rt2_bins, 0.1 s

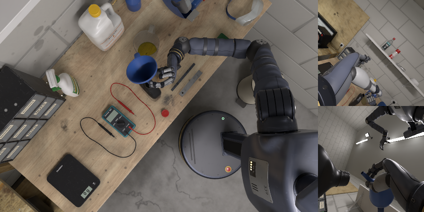R 445 -365 299, 93 31 21, -37 81 45, 14, tips 15 31 125, 24 59 125, 6 60 125, -10 42 57, -22 41 52. L 359 52 690, 6 -99 -8, -100 -6 -7, 96, tips 15 12 123, 21 -106 124, 4 -106 125, -13 -107 122, -28 -104 102. Camera 436 -205 1198, -2 -7 -100, -100 8 1

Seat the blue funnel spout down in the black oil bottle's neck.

0 129 128 126 116 122 121 255 128 128 128 128 128 128 128 128 128 128 128 128 128 128 128 128 128 128 128 128 128 0 128 128 128 128 128 128 128 128 128 128 128 128 128 128 128
